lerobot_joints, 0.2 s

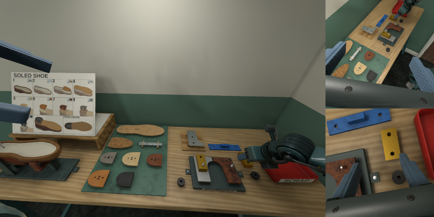R joints 63 62 -75 111 -125 65 45, 512 -266 81, 48 7 -87, 16 -99 1, 66. L joints 42 80 33 134 -50 89 4, 244 237 466, 56 -61 -56, -82 -53 -23, 110. Torso joints 463. Base. Camera 117 18 532, 83 17 -54, 21 -98 0
{"right_j1.pos": 63.2, "right_j2.pos": 61.5, "right_j3.pos": -75.2, "right_j4.pos": 111.3, "right_j5.pos": -125.4, "right_j6.pos": 64.5, "right_j7.pos": 44.5, "right_grip.pos": 60, "left_j1.pos": 41.7, "left_j2.pos": 80.3, "left_j3.pos": 33.4, "left_j4.pos": 134.3, "left_j5.pos": -49.5, "left_j6.pos": 89.4, "left_j7.pos": 3.5, "left_grip.pos": 100, "t1.pos": 462.8, "forward.pos": 0.0, "left.pos": 0.0, "turn_left.pos": 0.0}

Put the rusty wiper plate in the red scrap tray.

{"right_j1.pos": 65.2, "right_j2.pos": 62.5, "right_j3.pos": -76.7, "right_j4.pos": 120.4, "right_j5.pos": -127.1, "right_j6.pos": 69.4, "right_j7.pos": 52.2, "right_grip.pos": 60, "left_j1.pos": 41.7, "left_j2.pos": 80.6, "left_j3.pos": 33.3, "left_j4.pos": 134.2, "left_j5.pos": -49.4, "left_j6.pos": 89.2, "left_j7.pos": 3.4, "left_grip.pos": 100, "t1.pos": 462.1, "forward.pos": 0.0, "left.pos": 0.0, "turn_left.pos": 0.0}
